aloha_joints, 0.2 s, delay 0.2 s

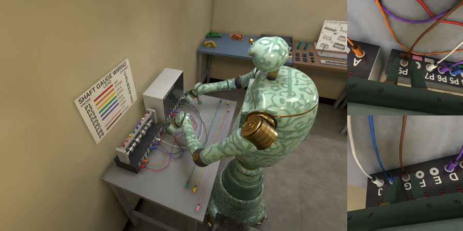R joints 31 39 -42 92 39 -65 58, 570 -284 57, 66 1 -75, 0 100 1, 23. L joints 41 9 -58 81 27 -86 84, 562 43 58, 64 1 -76, -2 100 0, 23. Torso joints 424. Base. Camera 121 799 1014, 32 -65 -68, -92 -40 -5
[0.715, 0.153, -1.020, 1.411, 0.470, -1.504, 1.464, 0.21, 0.534, 0.678, -0.726, 1.601, 0.677, -1.134, 1.014, 0.21, 0.424, 0.000, 0.000, 0.000]

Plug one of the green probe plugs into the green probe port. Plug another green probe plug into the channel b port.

[0.554, 0.132, -0.892, 1.666, 0.454, -1.960, 1.778, 0.21, 0.406, 0.690, -0.625, 1.853, 0.616, -1.519, 1.447, 0.21, 0.424, 0.000, 0.000, 0.000]
